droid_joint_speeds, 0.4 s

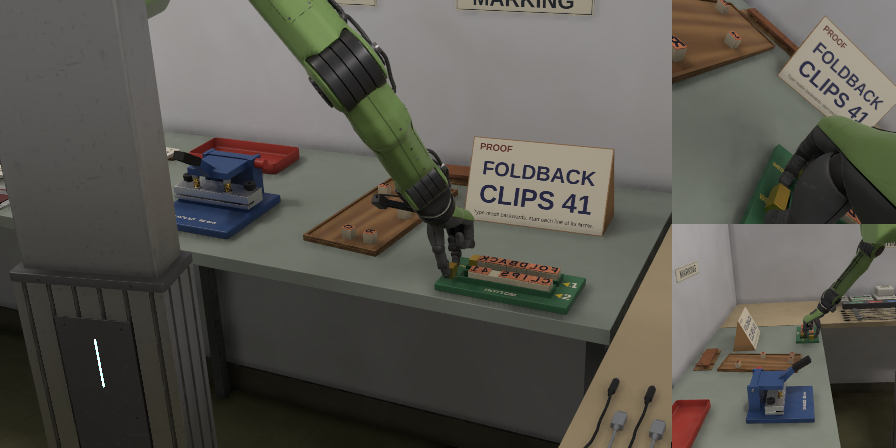R joints -40 44 76 -5 50, 197 -501 38, -1 -10 -100, 97 -23 1, 15, tips 15 26 124, 15 67 125, 6 44 67, -10 42 60. Torso joints 923. Base. Camera -1328 -757 813, 87 27 -41, 26 -96 -6

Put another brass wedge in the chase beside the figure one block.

[-0.02, 0.02, 0.03, -0.01, 0.02, 0.84, 0.000, 0.000, 0.000, 0.000, 0.000, 0.000, 0.000, -0.003, 0.009, 0.000, -0.004, 0.009, 0.000, 0.000, 0.000, 0.000]
